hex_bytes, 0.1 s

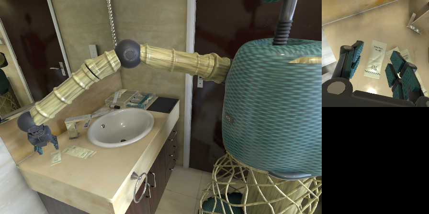R -595 547 692, -24 88 42, 87 0 49, 58. Base. Camera 634, -2 45 89, 100 4 0

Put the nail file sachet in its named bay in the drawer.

7D28138BC8008008007B6800800800
